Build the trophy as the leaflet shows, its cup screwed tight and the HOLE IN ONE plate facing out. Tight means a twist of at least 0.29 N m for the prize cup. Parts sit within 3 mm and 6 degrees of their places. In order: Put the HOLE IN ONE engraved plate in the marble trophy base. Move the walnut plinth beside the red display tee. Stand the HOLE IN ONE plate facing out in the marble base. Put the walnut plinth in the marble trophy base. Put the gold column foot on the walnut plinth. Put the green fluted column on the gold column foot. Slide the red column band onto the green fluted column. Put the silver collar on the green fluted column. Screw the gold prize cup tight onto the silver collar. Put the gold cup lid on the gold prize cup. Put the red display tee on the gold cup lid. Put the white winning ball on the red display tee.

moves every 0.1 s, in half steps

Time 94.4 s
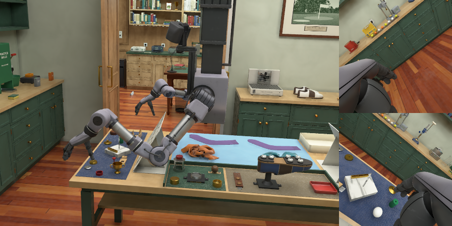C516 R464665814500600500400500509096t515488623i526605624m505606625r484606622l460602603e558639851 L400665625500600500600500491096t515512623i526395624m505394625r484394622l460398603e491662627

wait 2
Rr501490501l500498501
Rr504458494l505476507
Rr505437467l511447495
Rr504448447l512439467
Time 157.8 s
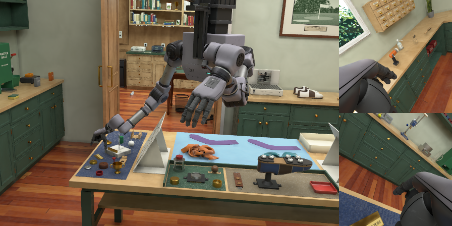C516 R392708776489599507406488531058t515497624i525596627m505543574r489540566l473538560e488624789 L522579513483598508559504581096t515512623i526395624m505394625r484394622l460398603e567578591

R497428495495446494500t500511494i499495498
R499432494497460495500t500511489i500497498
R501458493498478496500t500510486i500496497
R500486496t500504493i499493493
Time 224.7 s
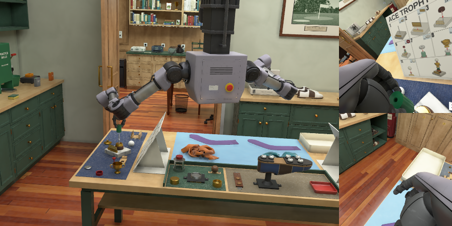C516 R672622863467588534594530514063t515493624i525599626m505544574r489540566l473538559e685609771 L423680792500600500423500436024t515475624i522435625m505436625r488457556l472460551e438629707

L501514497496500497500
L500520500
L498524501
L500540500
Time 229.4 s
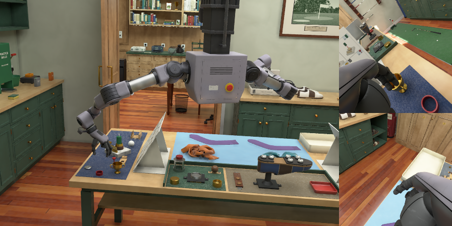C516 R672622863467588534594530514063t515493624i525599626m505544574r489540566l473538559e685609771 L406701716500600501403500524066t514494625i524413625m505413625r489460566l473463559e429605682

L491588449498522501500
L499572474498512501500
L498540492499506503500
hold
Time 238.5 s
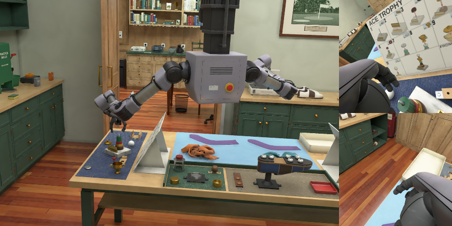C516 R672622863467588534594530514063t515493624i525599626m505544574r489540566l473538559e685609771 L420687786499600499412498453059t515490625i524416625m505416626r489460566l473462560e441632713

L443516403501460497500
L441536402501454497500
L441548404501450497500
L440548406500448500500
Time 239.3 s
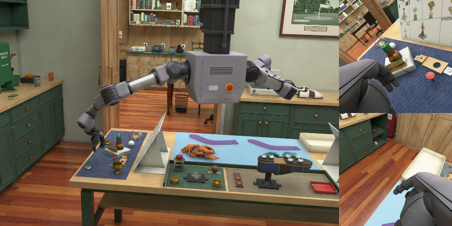C516 R672622863467588534594530514063t515493624i525599626m505544574r489540566l473538559e685609771 L395704746500600499466500406059t515490625i524416625m505416626r489460566l473462560e428604682

L443550407500454500500
L448552414500462500500
L460550433501474502500
L474542455501486502500
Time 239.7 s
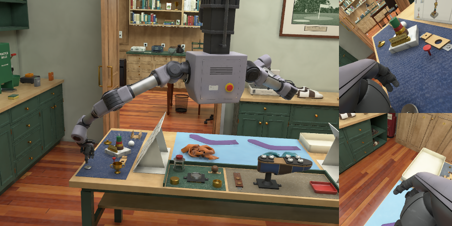C516 R672622863467588534594530514063t515493624i525599626m505544574r489540566l473538559e685609771 L385715730500600500489500401059t515490625i524416625m505416626r489460566l473462560e432610680

L487524477
L495510494
hold
hold
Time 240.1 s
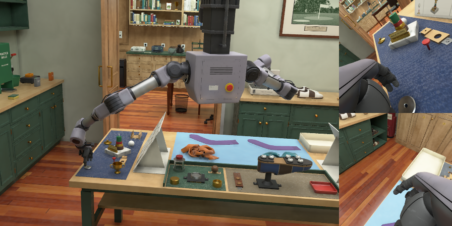C516 R672622863467588534594530514063t515493624i525599626m505544574r489540566l473538559e685609771 L384717728500600500490500400059t515490625i524416625m505416626r489460566l473462560e433614681

L500516500
L499532498
L503540501
L501536502
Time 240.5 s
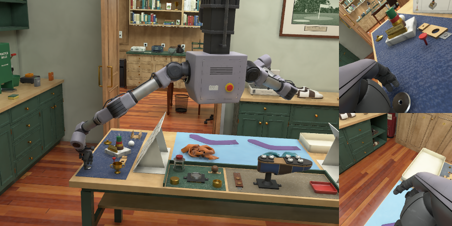C516 R672622863467588534594530514063t515493624i525599626m505544574r489540566l473538559e685609771 L384723728500600500490500400059t515490625i524416625m505416626r489460566l473462560e436620684

L500522500
L500508500
Lt500499500
hold
Lt500498500i500502500m500502500
Lt500495500i500505500m500505500
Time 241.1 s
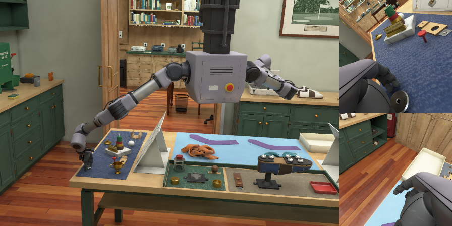C516 R672622863467588534594530514063t515493624i525599626m505544574r489540566l473538559e685609771 L384724728500600500490500401059t515490625i524417625m505417625r489460566l473462560e437623687

hold
Li500505500m500505500
Lt500495500i500505500m500505500
Lm500505500
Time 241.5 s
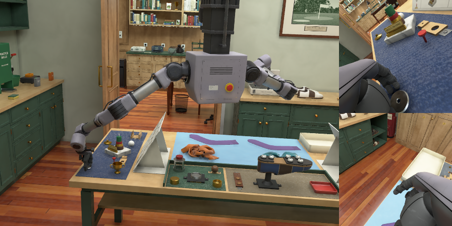C516 R672622863467588534594530514063t515493624i525599626m505544574r489540566l473538559e685609771 L384724728500600500490500400051t515488625i523422625m505422625r489460566l473462560e437623687

Lt500495500i500505500m500505500
Li500505500m500505500
Lt500495500i500505500m500505500
Lt500495500i499505500m500505500
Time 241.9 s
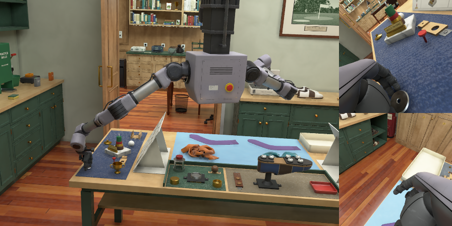C516 R672622863467588534594530514063t515493624i525599626m505544574r489540566l473538559e685609771 L384724728500600500490500400044t515486625i523425626m505428625r489460566l473462560e437623687

Lt500495500i499506500m500505500
Lt500494500i499506500m500505500
Lt500494500i499506500m500505500
Lt500499500i499507500m500500499
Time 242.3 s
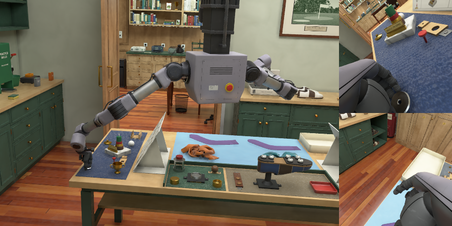C516 R672622863467588534594530514063t515493624i525599626m505544574r489540566l473538559e685609771 L384724728500600500490500400037t515483625i523429626m505433626r489460566l473462560e437623687

Li499507499m500499499
Lt500496499i500503499m500501499
Lt501489498i500505498m500505499r500500499l500500499
Lt501482497i499508498m500508498r500500497l500500497
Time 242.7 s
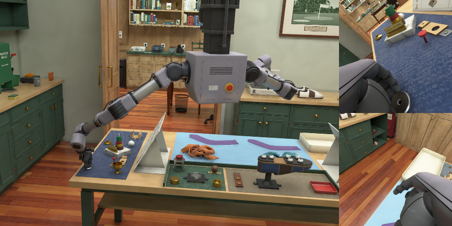C516 R672622863467588534594530514063t515493624i525599626m505544574r489540566l473538559e685609771 L384724728500600500490500400036t515483625i522430626m505433625r489460566l473462559e437623687

Lt502479496i499511497m500509497
L501498497r500500497
L502490499r500500497l500500498
L508472512500504500500t502483497i499510498m500507498l500500498
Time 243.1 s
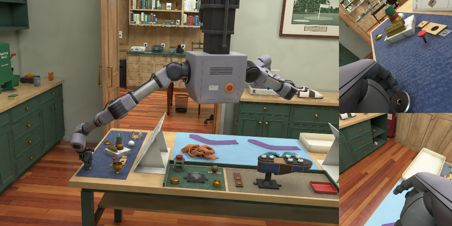C516 R672622863467588534594530514063t515493624i525599626m505544574r489540566l473538559e685609771 L384724728500600500490500400034t515481624i522431625m505434625r489460562l473462556e436622686

L516456530500510500500t501486498i499508499m500506499r500500497l500500498
L530444554500522500500m500506498r500500497l500500498
L546440574499532498500i499508498l500499498
L553440585499540498500t502484498i499509498r500499497l500499498
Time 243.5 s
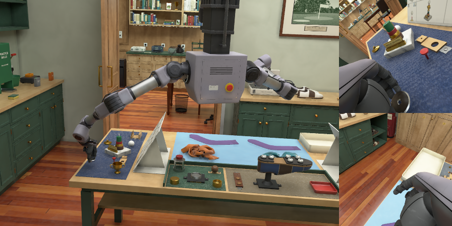C516 R672622863467588534594530514063t515493624i525599626m505544574r489540566l473538559e685609771 L390713738500600500476500403034t515482625i522431626m505434625r489460559l473462554e432612681

L555440589500546500500t502485498i499508498l500499498
L552444588502548499500t502484497
L553446590501550497500t501485497r500499499l500499499
L554448592499552498500t501484497m500506498r500498499l500499499
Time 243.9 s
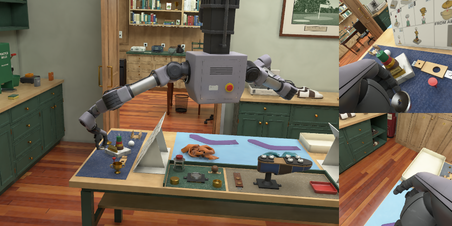C516 R672622863467588534594530514063t515493624i525599626m505544574r489540566l473538559e685609771 L402701757500600500444500417034t515482625i522431626m505434625r488459556l473461552e430611686

L554448592500550500500t501483497i499509498m500507498l500499499
L555448593500548500500t502481496i499510497m500508497l500499499
L554450592500546500500t502480496i499511497m500509497
L558456594499542498500
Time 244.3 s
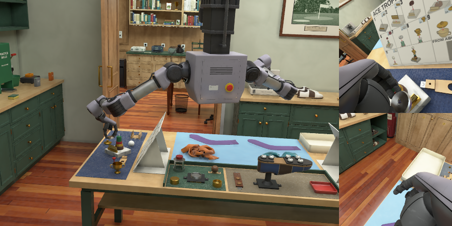C516 R672622863467588534594530514063t515493624i525599626m505544574r489540566l473538559e685609771 L413690776499600500419500442034t515482625i522431626m505434625r488457556l472460551e434624699

L555466589499536498500
L544490570500524500500
L528510546500512500500t502483497i499509498m500507498
L515516522t502486498i499508499m500506498
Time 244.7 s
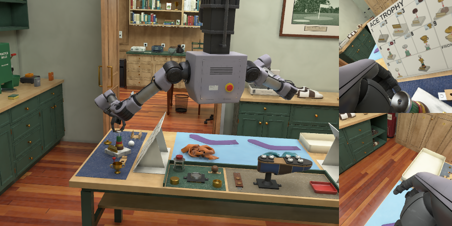C516 R672622863467588534594530514063t515493624i525599626m505544574r489540566l473538559e685609771 L422687791500600500409500458034t515482625i522431626m505434625r488457556l472460550e442634717

Li499508498
hold
hold
hold
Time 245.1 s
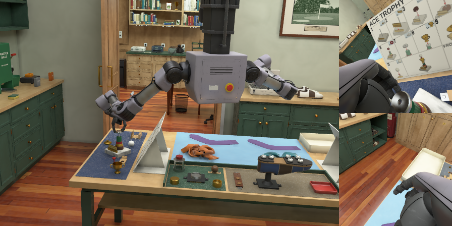C516 R672622863467588534594530514063t515493624i525599626m505544574r489540566l473538559e685609771 L423688792500600500409500458034t515482625i522431626m505434625r488457556l472460550e443634718

L501502502502500499500
L500504504
L500512504502500499500
L502518504
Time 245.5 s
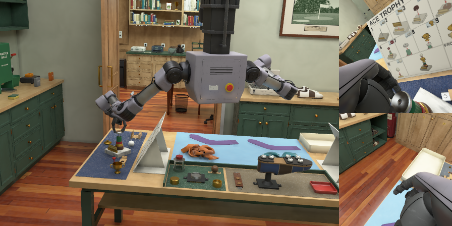C516 R672622863467588534594530514063t515493624i525599626m505544574r489540566l473538559e685609771 L423689793501600501409501458034t515482625i522431626m505434625r488457556l472460550e444635719

L502524499
L500528500
L500524500
L500518500
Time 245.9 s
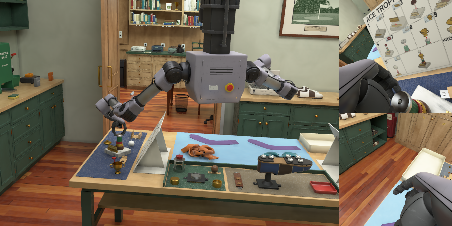C516 R672622863467588534594530514063t515493624i525599626m505544574r489540566l473538559e685609771 L423694793501600501409501458034t515482625i522431626m505434625r488457556l472460550e445636721

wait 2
L500502500t501483497m500507497
Lt501485497
Lt500489498i500506499m500505498
Lt500496500i500502500m500501500
L500500500t500501500i500499500m500499500
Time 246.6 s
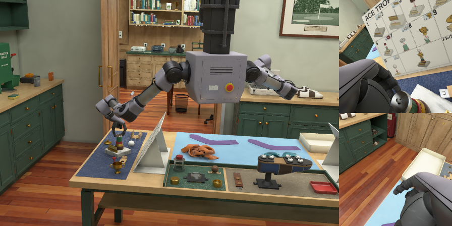C516 R672622863467588534594530514063t515493624i525599626m505544574r489540566l473538559e685609771 L423695793501600501409501458037t515484625i523430626m505433625r488457556l472460550e446637721

hold
Lt500501500i500499500m500499500
Li500499500m500499500
Lt500503500i500497500m500497500
Lt500505500i501492500m500491500r500501503l500501502
Lt500507499i501490499m500487500r500501505l501502505
Lt500508499i501489499m500486500r500501505l501502506
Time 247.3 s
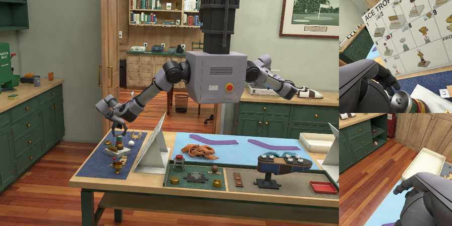C516 R672622863467588534594530514063t515493624i525599626m505544574r489540566l473538559e685609771 L423695793501600501409501458050t515489625i523423626m505424625r488458558l473461553e446637721

Lt500509500i501489500m500487500r500501505l500502505
Lt500510500i501489500m500489500r500501505l500501504
Lt500511500i501489500m500489500r500501504l500500503
Li501492500m500492500r500501503
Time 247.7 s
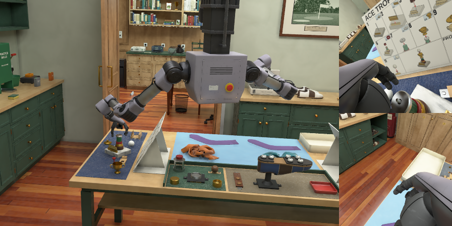C516 R672622863467588534594530514063t515493624i525599626m505544574r489540566l473538559e685609771 L423695793501600501409501458073t515499624i524410625m505411625r489459564l473463558e446637721

Lt500503500
Lt500499500
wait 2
L500498500
L500496500
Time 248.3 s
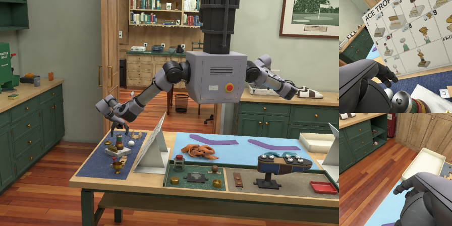C516 R672622863467588534594530514063t515493624i525599626m505544574r489540566l473538559e685609771 L423695793501600501409501458083t515502624i525404626m505405625r489460566l473462559e446637721

L500492496
L503486479500508500500
L504482456500518500500
L506490424500536500500
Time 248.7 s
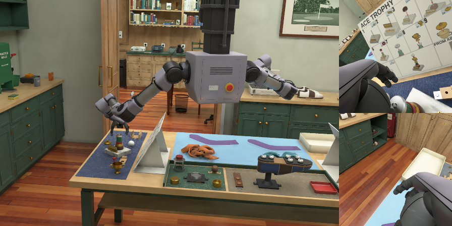C516 R672622863467588534594530514063t515493624i525599626m505544574r489540566l473538559e685609771 L424692787500600501406501466083t515502624i525404626m505404625r489460566l473462559e444635716

L509500401500552500500
L510510389499562498500
L508514395497566499500
L509514401498570501500
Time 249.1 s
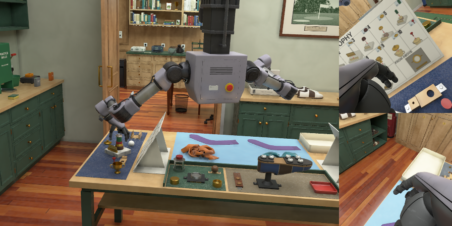C516 R672622863467588534594530514063t515493624i525599626m505544574r489540566l473538559e685609771 L426694765500600501401500511083t515502624i525404626m505404625r489460566l473462559e440632704

L509516401498572501500
L509516401497570499500
L509516401497570499500
L510518398498570501500
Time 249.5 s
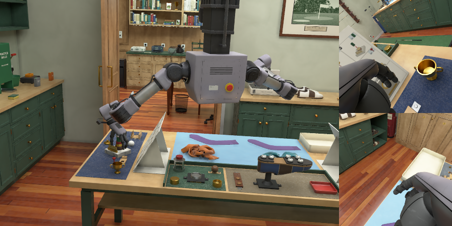C516 R672622863467588534594530514063t515493624i525599626m505544574r489540566l473538559e685609771 L428697744500600500419500559083t515502624i525404626m505404625r489460566l473462559e440630692

L510520394498570501500
L510524394499564498500
L510526398499556498500
L509528416500538500500
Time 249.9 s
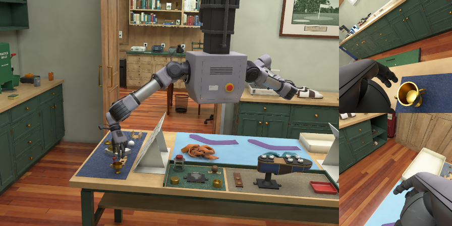C516 R672622863467588534594530514063t515493624i525599626m505544574r489540566l473538559e685609771 L430703722500600500452500588083t515502624i525404626m505404625r489460566l473462559e440623677

L506526442498520501500
L502518472
L500508491500502500500
hold
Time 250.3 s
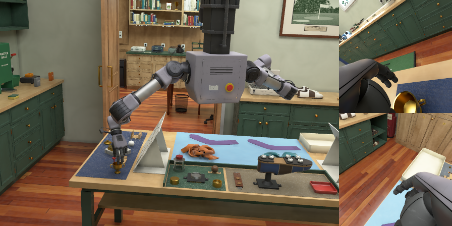C516 R672622863467588534594530514063t515493624i525599626m505544574r489540566l473538559e685609771 L430706717500600500457500590083t515502624i525404626m505404625r489460566l473462559e441621673

hold
L501516502t500497500i500501500m500502500
L501532502t500494500i500505500m500505500
L503538501m500505500
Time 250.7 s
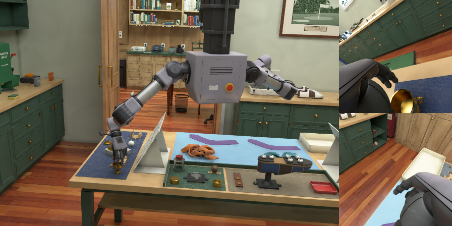C516 R672622863467588534594530514063t515493624i525599626m505544574r489540566l473538559e685609771 L430710717501600500457500590076t515498624i525407626m505408625r489460566l473462559e445626673

L502532499t500494500i500504500m500505500
L499520498t500494500i500504500m500505500
L500508500t500494500i500505500m500505500
Lt500495500m500505500
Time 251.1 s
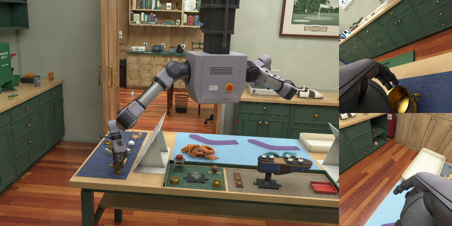C516 R672622863467588534594530514063t515493624i525599626m505544574r489540566l473538559e685609771 L430713717500600500457500590064t515492624i524412625m505414625r489460566l473462559e449631674

Lt500495500i500505500m500505500
Lt500495500i500505500m500505500
Lt500496500i500505500m500505500
Lt500496500i500505500m500505500
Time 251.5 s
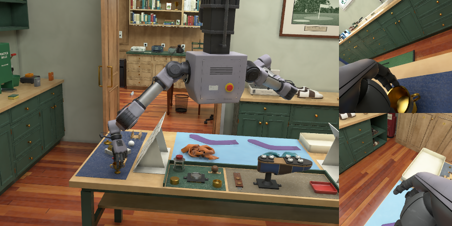C516 R672622863467588534594530514063t515493624i525599626m505544574r489540566l473538559e685609771 L430713717500600500457500590053t515488624i524419625m505419625r489460566l473462559e449632674

Lt500501500i500505500m500501500
Li500505500
Lt500497500i500501500m500502500
Lt501488499i500503499m500505499r500500498l500500499
Lt501482498i500505499m500508498r500500497l500500497
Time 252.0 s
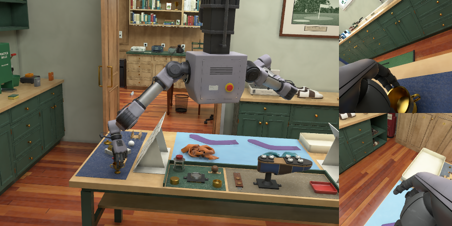C516 R672622863467588534594530514063t515493624i525599626m505544574r489540566l473538559e685609771 L430713717500600500457500590052t515487624i523420625m505420625r489460566l473462559e449631674

Lt501482498i499508499m500509498
Lt501482497i499509499m500510498r500500497
L500494500r500500497l500500498
L498486501500498500500l500500498
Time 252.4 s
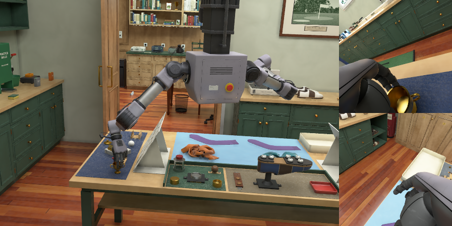C516 R672622863467588534594530514063t515493624i525599626m505544574r489540566l473538559e685609771 L430713717500600500457500590050t515486624i523421625m505420625r489460562l473462556e449631674

L495472504500494504500r500500497l500500498
L492462511500488513500l500499498
L485468525500472529500
L480480538502454541500r500499498l500499498
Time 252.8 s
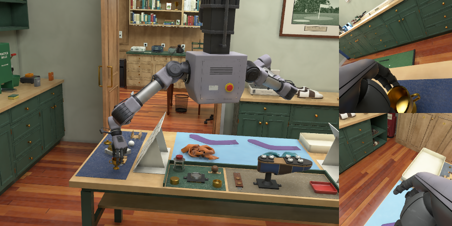C516 R672622863467588534594530514063t515493624i525599626m505544574r489540566l473538559e685609771 L428707719489599499448495585050t515486624i523421625m505420625r489460559l473461554e444625673

L480486547504444547500
L481484549506440550500
L482484546509438547500r500499499l500499498
L486482544510438544500
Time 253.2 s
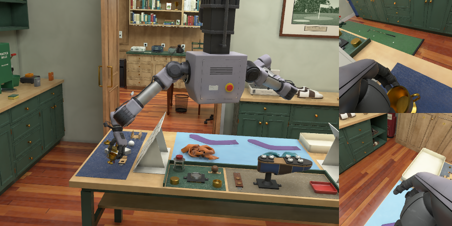C516 R672622863467588534594530514063t515493624i525599626m505544574r489540566l473538559e685609771 L423704729458590492423469556050t515486624i523421625m505420625r488459557l472461552e446629677

L488480545511436543500
L491480546515436542500r500499499
L494478547518434538500
L495476546520432537500
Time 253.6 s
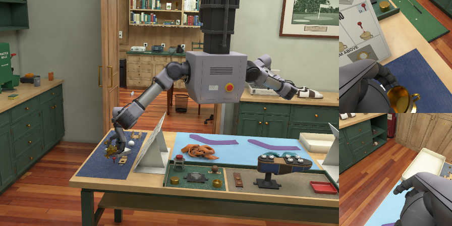C516 R672622863467588534594530514063t515493624i525599626m505544574r489540566l473538559e685609771 L420699738441576475420442513050t515486624i523421625m505420625r488457556l472460551e448634681

L498476547521432534500
L501476548523432531500
L501474550524430528500
L502474552528428527500
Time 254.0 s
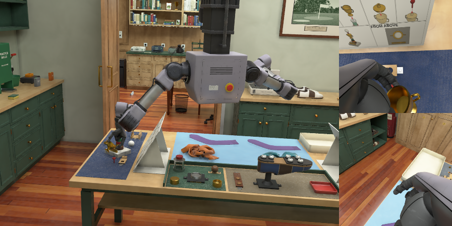C516 R672622863467588534594530514063t515493624i525599626m505544574r489540566l473538559e685609771 L420693747442568456441427466050t515486624i523421625m505420625r488457556l472460551e451639686

L505474553529428524500
L505472553533430522500
L504470556534430520500
L505468557537428518500
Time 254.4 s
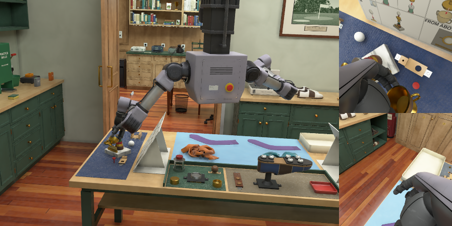C516 R672622863467588534594530514063t515493624i525599626m505544574r489540566l473538559e685609771 L421688758457571445481433428050t515486624i523421625m505420625r488457556l472460551e454642691

L504468560538428515500
L504466560541428512500
L503462563542428509500
L503458563545430507500
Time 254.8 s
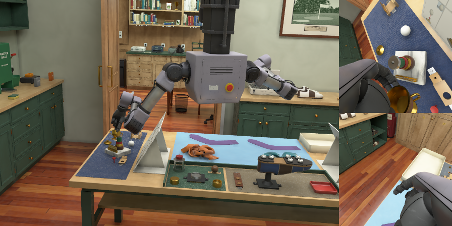C516 R672622863467588534594530514063t515493624i525599626m505544574r489540566l473538559e685609771 L423681771478584450529457415050t515486624i523421625m505420625r488457556l472460551e456646697

L501454564547430506500
L500452562548430504500
L497450559549434501500
L497450555548440499500
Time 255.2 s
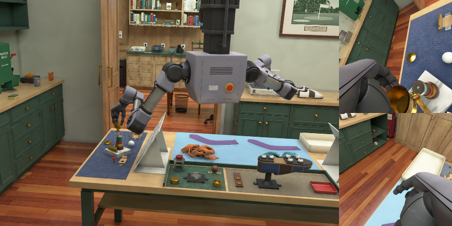C516 R672622863467588534594530514063t515493624i525599626m505544574r489540566l473538559e685609771 L423672785495597476570486430050t515486624i523421625m505420625r488457556l472460551e459648704

L498466534530462499500
L500488513512486501500
hold
L499500498500500500500
